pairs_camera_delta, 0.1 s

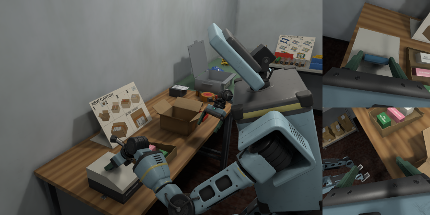R 262 109 1459, -51 86 -8, -65 -32 68, 110. L -218 253 1168, -59 49 64, 52 -37 77, 74. Base. Camera 859, -1 -90 -43

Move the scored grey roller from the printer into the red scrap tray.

R: position x=+0 y=+0 z=+0 | L: position x=+0 y=+0 z=+0 grip=-40 | base forward=+0 left=+0 turn_left=+0.0
